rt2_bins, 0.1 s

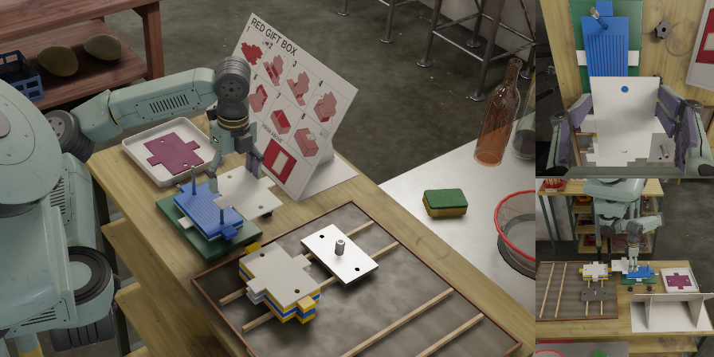R 577 255 145, 1 0 -100, 95 32 0, 89. Base. Camera 275 -860 1126, 24 72 -65, 95 -30 3

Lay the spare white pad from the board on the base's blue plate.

0 116 142 128 128 128 128 77 128 128 128
